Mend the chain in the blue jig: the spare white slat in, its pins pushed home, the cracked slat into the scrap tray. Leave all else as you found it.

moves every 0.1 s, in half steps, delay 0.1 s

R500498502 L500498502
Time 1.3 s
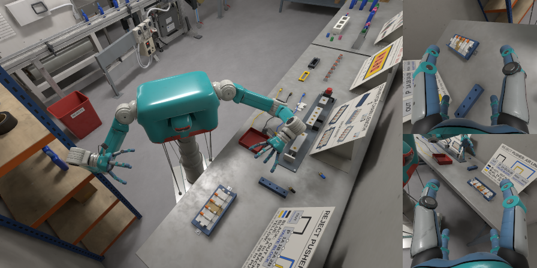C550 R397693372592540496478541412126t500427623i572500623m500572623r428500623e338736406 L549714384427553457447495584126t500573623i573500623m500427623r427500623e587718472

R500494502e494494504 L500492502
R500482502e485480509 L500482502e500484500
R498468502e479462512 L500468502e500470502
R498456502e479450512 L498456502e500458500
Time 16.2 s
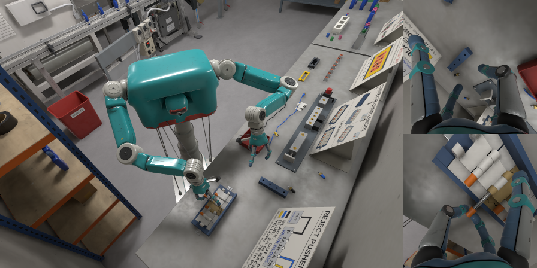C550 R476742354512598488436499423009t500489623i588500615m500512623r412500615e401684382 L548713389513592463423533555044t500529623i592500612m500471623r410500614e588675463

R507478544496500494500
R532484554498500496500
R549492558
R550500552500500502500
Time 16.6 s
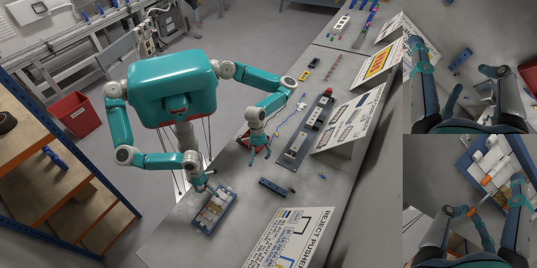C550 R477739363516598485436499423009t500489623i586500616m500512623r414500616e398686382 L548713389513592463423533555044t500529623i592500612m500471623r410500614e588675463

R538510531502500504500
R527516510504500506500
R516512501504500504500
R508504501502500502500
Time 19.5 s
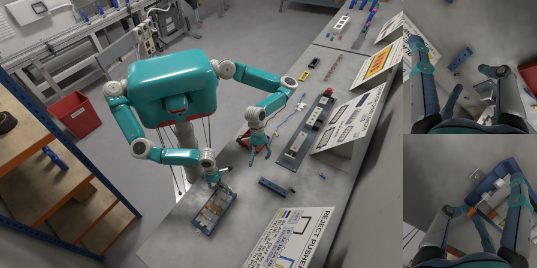C550 R492742366512599488436499423010t500489623i586500616m500512623r414500616e415683388 L548713389513592463423533555044t500529623i592500612m500471623r410500614e588675463

Rt500498500m500503500
Rt500497500m500504500
Rt500497500i501500500m500503500r499500500
Ri505500496r495500496
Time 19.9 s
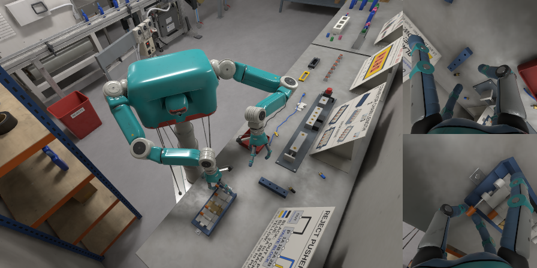C550 R492742366512599488436499423015t500486623i586500616m500515623r414500616e415683388 L548713389513592463423533555044t500529623i592500612m500471623r410500614e588675463

Ri507500495r493500495
R498492500t500499500i504500497r496500497
R492474495498500498500
R483458483494500494500i503500497r497500497
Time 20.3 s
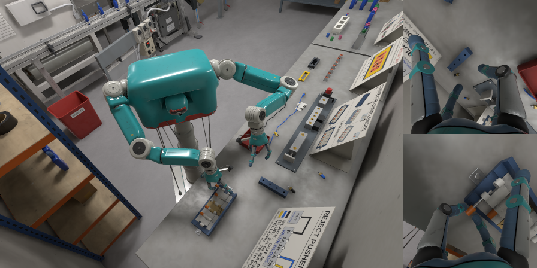C550 R491741366513598488436499423018t500485623i591500613m500516623r408500613e415683388 L549713389513592463423533555044t500529623i592500612m500471623r410500614e588675463

R469462460493500492500i503500497r497500497
R457476437493498492500i503500497r497500497e454498479
R454490425498500496500i506500495r494500495
R456498423500500502500
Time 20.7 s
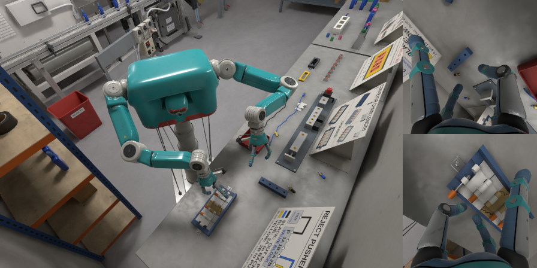C550 R484734355518597484436499423018t500484623i591500613m500516623r409500613e407681383 L548713389513592463423533555044t500529623i592500612m500471623r410500614e588675463

R465500434
R474500450502500502500i502500498r498500498
R484498471
R493498488
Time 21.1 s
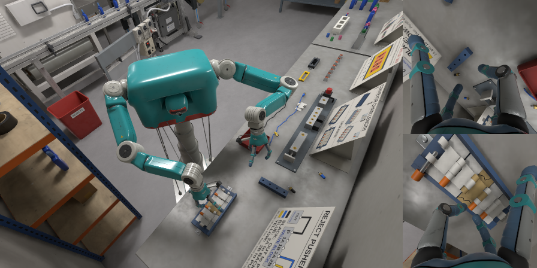C550 R478735342516598485436499423018t500484623i596500609m500516623r404500609e404679381 L548713389513592463423533555044t500529623i592500612m500471623r410500614e588675463

Ri501500499
Ri502500498r498500498
hold
hold
R502514498502500506500
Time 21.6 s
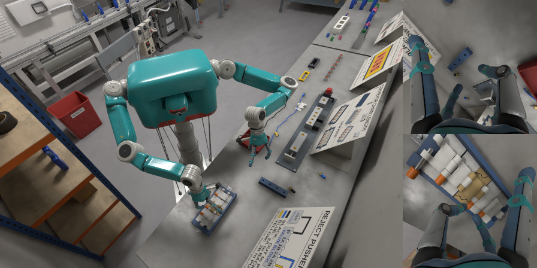C550 R477735341516598485436499423018t500484623i595500610m500516623r406500610e404678381 L548713389513592463423533555044t500529623i592500612m500471623r410500614e588675463

R506530496507500510500
R508528497
R502518500
R498510502
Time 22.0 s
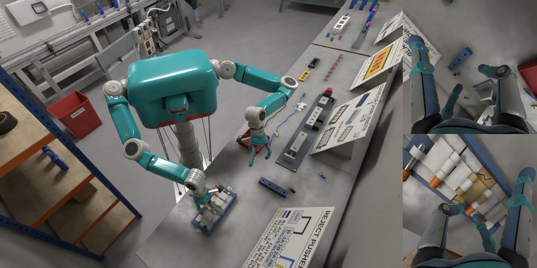C550 R478740340512599488436499423018t500484623i594500610m500516623r406500610e410678383 L549714389513592463423533555044t500529623i592500612m500471623r410500614e588675463

R498504502
hold
hold
hold
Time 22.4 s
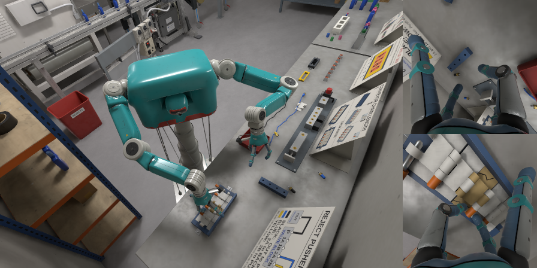C550 R478742340512599488436498423018t500484623i594500610m500516623r406500610e410679384 L548713389513592463423533555044t500529623i592500612m500471623r410500614e588675463

Rt500504500i502500498m500495500r498500498
Rt500505500
Rt500505500m500495500
Rt500505500m500494500
Rt500502499i502500498m500497498
Ri501500499m500496498r499500499
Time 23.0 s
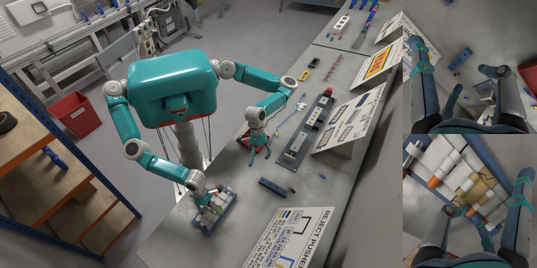C550 R478741340512599488436498423010t500489624i594500610m500512624r406500611e410679383 L548713389513592463423533555044t500529623i592500612m500471623r410500614e588675463

Ri500500499r500500499
Ri499500500r501500500
Rm500497498
hold
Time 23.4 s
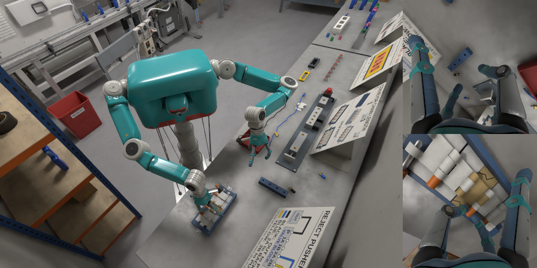C550 R478741340512599488436498423010t500489623i592500612m500512623r408500612e410679383 L548713389513592463423533555044t500529623i592500612m500471623r410500614e588675463

hold
hold
R498496502
R494498504
R491498509
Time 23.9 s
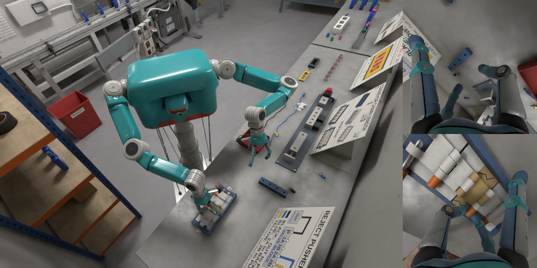C550 R478742340512599488436498423009t500489623i589500614m500512623r411500614e409679383 L549713389513592463423533555044t500529623i592500612m500471623r410500614e588675463

R487498513
R485500515
R485500513
R487500513
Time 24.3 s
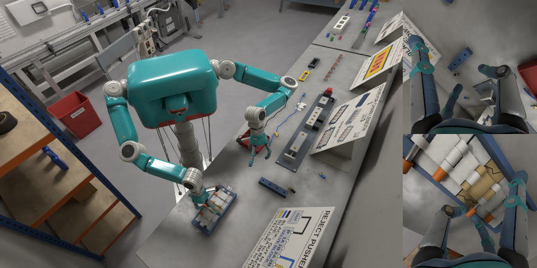C550 R475742343512599488436498423009t500489623i589500614m500512623r411500614e406680382 L548713389513592463423533555044t500529623i592500612m500471623r410500614e588675463

R491502511
R494502506
hold
R498500502
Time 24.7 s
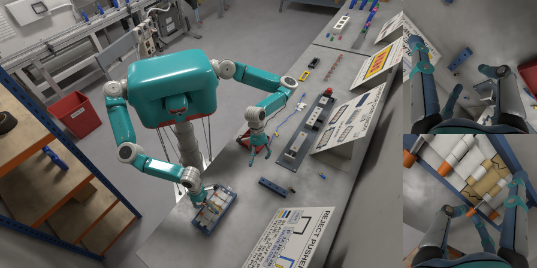C550 R473742344512599488436498423009t500489623i589500614m500511623r411500614e402682382 L548713389513592463423533555044t500529623i592500612m500471623r410500614e588675463

hold
hold
hold
R494496504t500504498i503500497m500496499r497500498 L477500484498500502500
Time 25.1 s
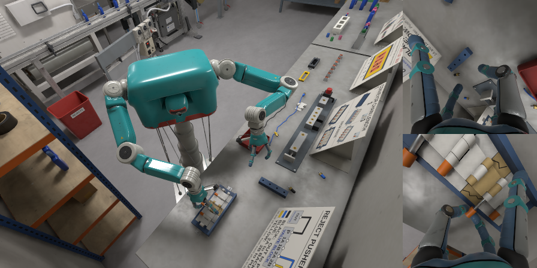C550 R473743344512599488436498423010t500488623i589500614m500511623r411500614e402682382 L548713389513592463423533555044t500529623i592500612m500471623r410500614e588675463

R491494509i502500498r498500498 L451506466e470536448
R483494513 L430510449496502506500e457544433
R479492518m500495498r499500499 L419512440495504510500e449540430
R469482514498500496500 L413512438495504512500
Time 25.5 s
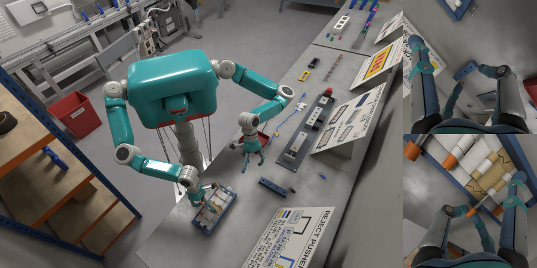C550 R471742346512599488436498423009t500489623i588500616m500512623r411500615e399683381 L537716380509592461423531555044t500529623i592500612m500471623r410500614e583681453

R456470503496500494500e439508495 L411512437495504510500
R444462474489500493500 L411512437497504508500
R438460447485502493500 L413512436497504508500
R436464429482502497500 L415514436497504508500
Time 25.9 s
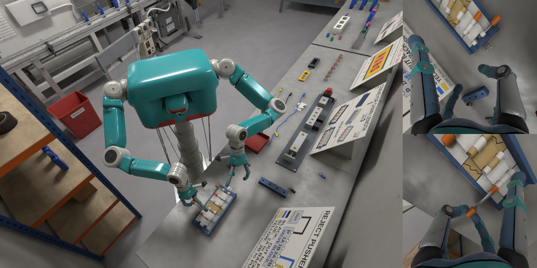C550 R459735341517597481436496423009t500489623i587500616m500512623r412500615e383682378 L516720363501591458422527557044t500529623i592500612m500471623r410500614e566688434

R438470418482502499500 L415516438501504508500e424512444
R437472415482502499500 L422520444514504505500e415502438
R435474415480502500500 L432524451528502500500e411486437
R435474415480502500500 L447522458534502497500
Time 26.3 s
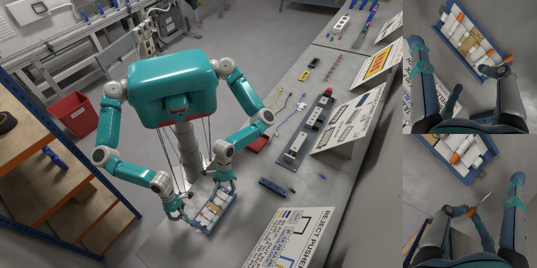C550 R447730324517593469435487425009t500489623i587500616m500512623r412500615e376679377 L501724351496594465423520560044t500529623i592500612m500471623r410500614e554689423

R439474416480502500500 L457520467534502495500
R451478434484500501500 L468520476532500496500
R464484455488500501500 L475518482528500496500
R480490475 L481514487520500496500
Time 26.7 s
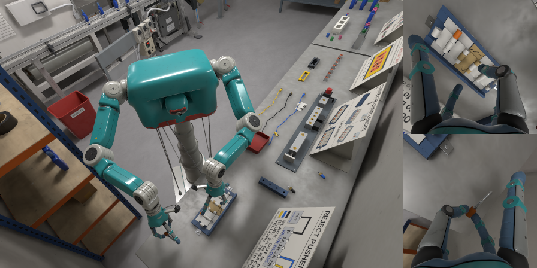C550 R435725307517589457434478428009t500489623i587500616m500512623r412500615e371675376 L493729344498599489423505564044t500529623i592500612m500471623r410500614e535682411

R493494490 L487510491514500497500
L494504494510500497500
R500496502 L496500498
L498500500502500498500
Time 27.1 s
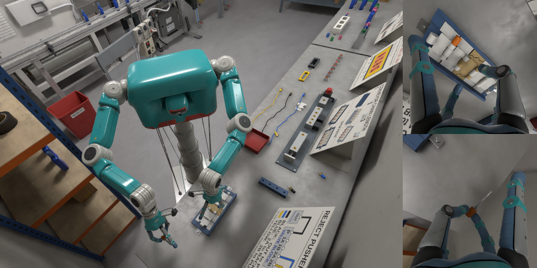C550 R434724305517588456434477428009t500489623i587500616m500512623r412500615e370674376 L490731342500600500423500564044t500529623i592500612m500471623r410500614e524677407

hold
hold
L507512508500498500500
L515528513500494498500
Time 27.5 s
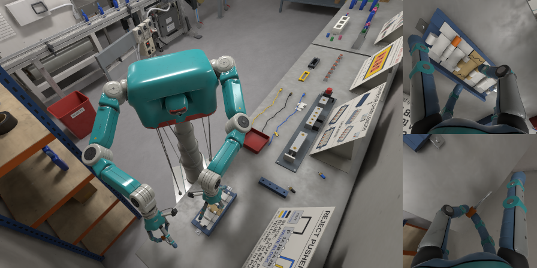C550 R434724305517588456434477428009t500489623i587500616m500512623r412500615e370674376 L490732342500600500423500564044t500529623i592500612m500471623r410500614e522676406

L517534513
L513532509500496498500
L506524506500498500500
L502514504
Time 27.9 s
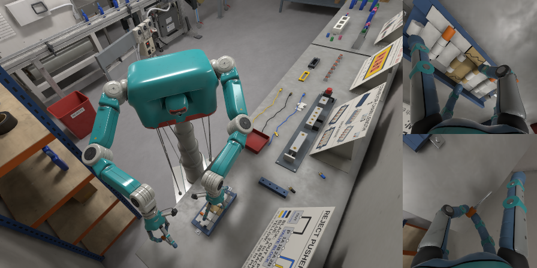C550 R434724305517588456434477428009t500489623i587500616m500512623r412500615e370674376 L493740344502600501421501561044t500529623i592500612m500471623r410500614e525680408

L500506504
L500504502
hold
hold
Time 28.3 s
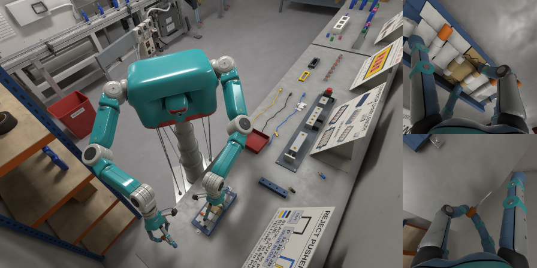C550 R434724305517588456434477428009t500489623i587500616m500512623r412500615e370674376 L494742344501600501421501561044t500529623i592500612m500471623r410500614e524682409

hold
Lt500495500m500505500r494500494
hold
Lt500495500m500505500
Lt500499499m500502499
Lt500497499i503500498m500505498r497500497
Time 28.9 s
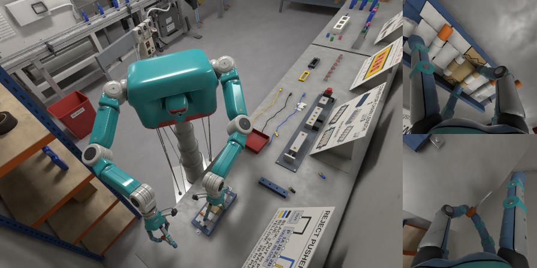C550 R434724305517588456434477428009t500489623i587500616m500512623r412500615e370674376 L494742344501600501421501561038t500525624i592500612m500474624r408500612e524682409

Li502500499r499500499
L500490502t500496499m500506499
L500480502t500496499i499500501m500505499r499500499
L500470502
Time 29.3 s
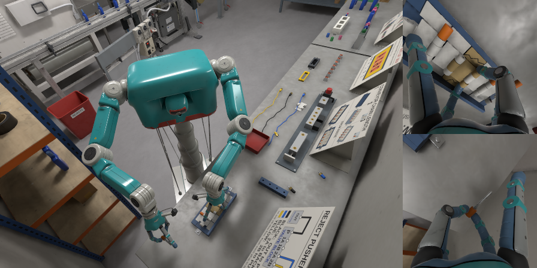C550 R434724305517588456434477428009t500489623i587500616m500512623r412500615e370674376 L494741344501600501421501561037t500525623i593500611m500475623r409500613e525681409

L500462502
L500458504496500500500
L505456510490500503500e535508509
L509458515484500505500
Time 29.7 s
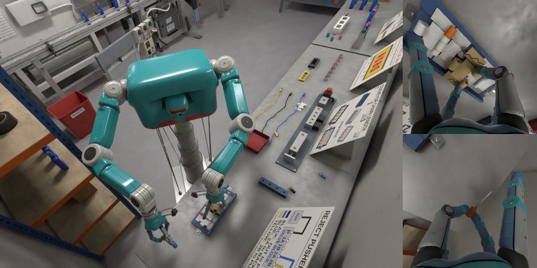C550 R434724305517588456434477428009t500489623i587500616m500512623r412500615e370674376 L494734344501600500421501562037t500525623i592500612m500475623r410500614e527679408

L511464519478500506500
L509474519478500506500
L507482515484500505500
L505488510490500503500
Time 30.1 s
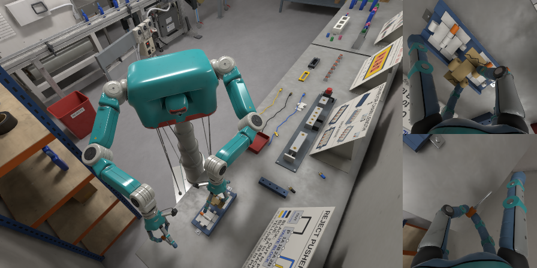C550 R434724305517588456434477428009t500489623i587500616m500512623r412500615e370674376 L496727347498599485421507561037t500525623i592500612m500475623r410500614e539683413

L502490506494500500500
L500492504496500500500
hold
hold
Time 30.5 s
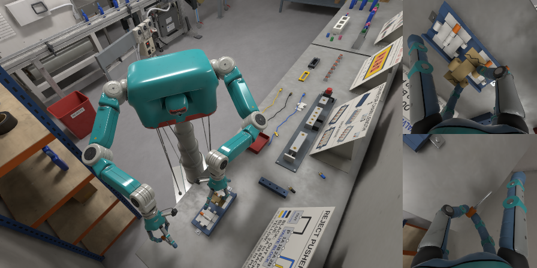C550 R434724305517588456434477428009t500489623i587500616m500512623r412500615e370674376 L496726349497598480421510561037t500525623i592500612m500475623r410500614e542684415

L522494520490500501500i499500500m500506498r498500498
L544490545478500502500t500496499i499500501r498500499
L569488569472500500500
L585488586472502496500i497500502e607528594
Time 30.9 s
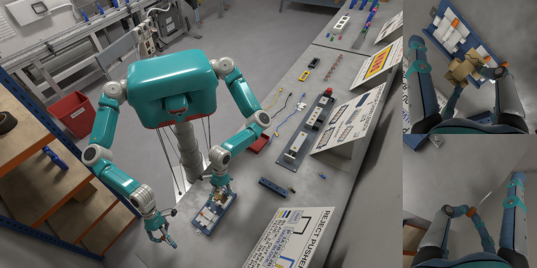C550 R434725304517588456434477428009t500489623i587500616m500512623r412500615e370674376 L501725353497596472421515560037t500525623i591500613m500475623r411500615e550687420

L591494593481502493500i499500501r499500499e600516599
L593500593493502490500e587498594
L595502591501502488500i499500501r501500501e579482590
L595506593505502486500i500500499r502500502e573472593
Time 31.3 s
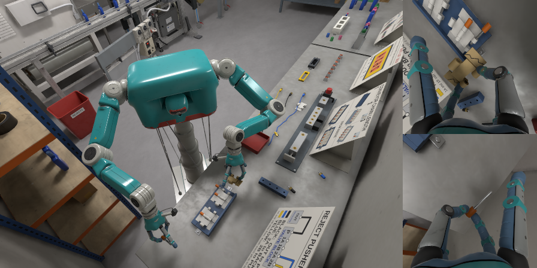C550 R434724305517588456434477428009t500489623i587500616m500512623r412500615e370674376 L520724372501591459423527558036t500525623i590500614m500475623r409500613e571690441

Rt500503499i503500498m500494497 L593506593507502485500e568464597
L590506597509502487500r500500499
L574504607517502491500
L561504616526500496500r499500499
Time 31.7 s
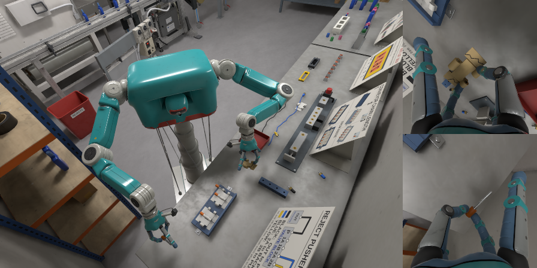C550 R434724305517588456434477428009t500489623i588500615m500511623r412500615e370674376 L540726393510592463427532561036t500525623i588500616m500475623r411500615e586682464

L547508621532500502500r503500502
L535510620537502507500
L522510607533502510500
L515508587525502510500
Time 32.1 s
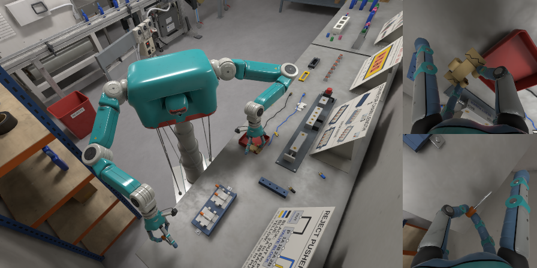C550 R434724305517588456434477428009t500489623i590500614m500511623r412500615e370674376 L550728420508598484427516567036t500525623i587500616m500475623r412500615e593666482

L509506566519500509500
L505504546513500507500
L504502528508500503500
L503500514504500502500
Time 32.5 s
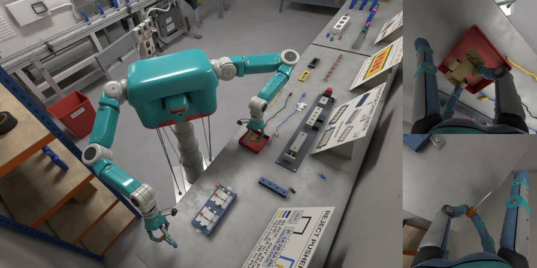C550 R434724305517588456434477428009t500489623i590500614m500511623r412500615e370674376 L551729435501600498427502568036t500525623i587500616m500475623r414500616e593655491

hold
L500498502
hold
hold
L498516498500498500500
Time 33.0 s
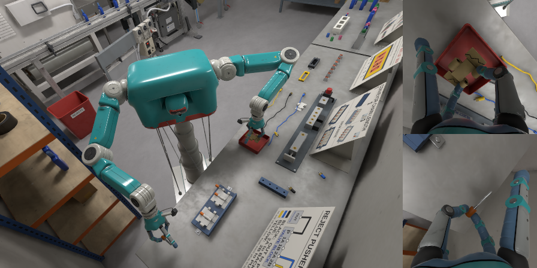C550 R434724305517588456434477428009t500489623i590500614m500511623r412500615e370674376 L552730437500600500427500568036t500525623i587500616m500475623r414500616e593654491

L498534496500496500500
Rt500504498m500496498 L500542498
L500540500
L498532502
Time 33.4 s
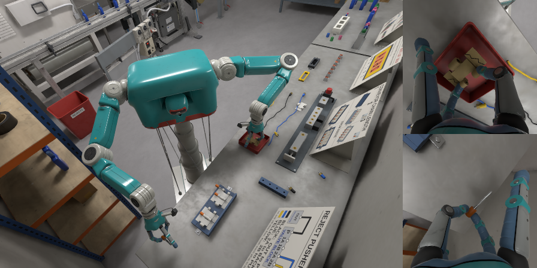C550 R434724305517588456434477428009t500489623i590500614m500511623r412500615e370674376 L552737436500600501426499567036t500525623i587500616m500475623r414500616e593660491

L498524502
L500518500
L500510500
L500506502
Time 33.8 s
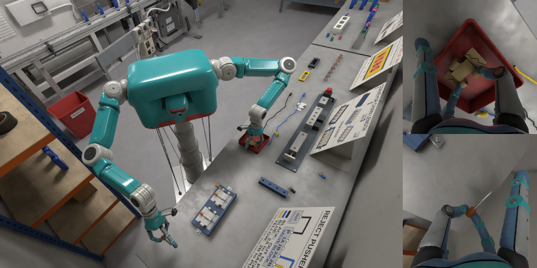C550 R434724305517588456434477428009t500489623i590500614m500511623r412500615e370674376 L551743436500600500426500567036t500525623i587500616m500475623r414500616e592666491

hold
L500500502
hold
hold
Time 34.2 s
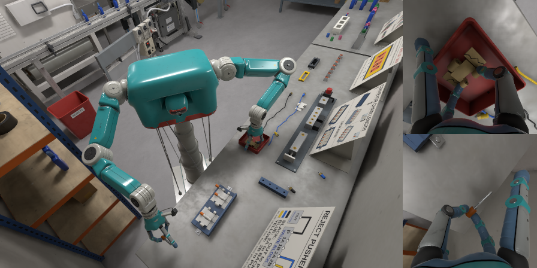C550 R434724305517588456434477428009t500489623i590500614m500511623r412500615e370674376 L551744436500600500426500567036t500525623i587500616m500475623r414500616e592667491

hold
Lt500498499i502500499m500503499
Lt500501500i501500500m500501500
L500496500t500502500m500498500
Lt500503500m500497500
Lt500504500m500496500
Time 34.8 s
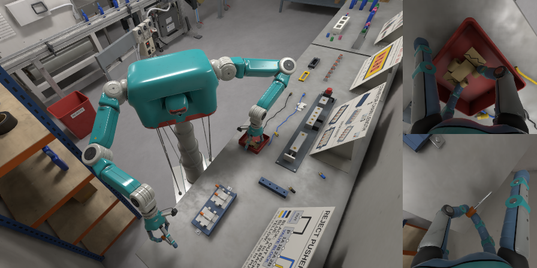C550 R434724305517588456434477428009t500489623i590500614m500511623r412500615e370674376 L551744436500600500426500567038t500526624i587500616m500474624r414500616e592667491

Lt500507500i503500498m500493500r497500498
Li505500496r494500496
Li507500494r492500494
Li507500495r493500495
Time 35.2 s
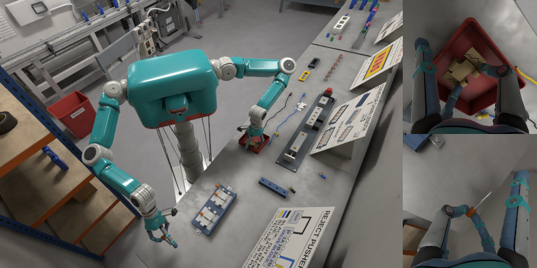C550 R434724305517588456434477428009t500489623i590500614m500511623r412500615e370674376 L552744436500600500426500567051t500532624i587500616m500468624r412500615e592667491

Li506500495r495500496
Li504500497
L498496502i504500496
L498486502i503500497
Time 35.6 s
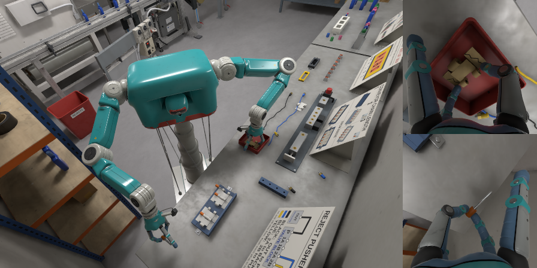C550 R434724305517588456434477428009t500489623i590500614m500511623r412500615e370674376 L552744436500600500426500567054t500534624i593500611m500466624r404500609e592667491

L500472502
L500458502i502500498
L500446502i502500498
L514450501498498498500i502500498
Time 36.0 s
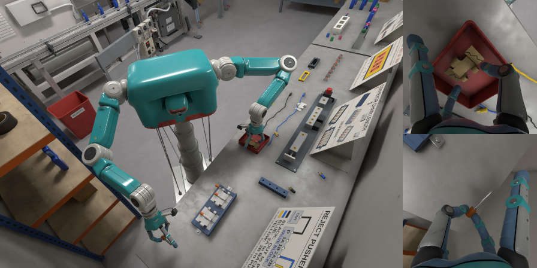C550 R434724305517588456434477428009t500489623i590500614m500511623r412500615e370674376 L551738436500600500426500567054t500534624i593500612m500466624r404500609e593662491

L538466497491496493500
L568476495487490487500i504500496
L596476495483484481500
L614476499478478478500
